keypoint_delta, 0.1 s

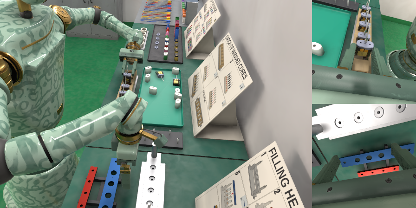R -43 579 464, 0 100 0, -6 0 -100, 110. L -96 591 1012, -10 43 -90, -99 -1 11, 34. Base. Camera 678, 3 60 80, 100 -5 0

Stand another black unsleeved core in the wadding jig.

R500500500 L500515499505501501493501501 B500500500
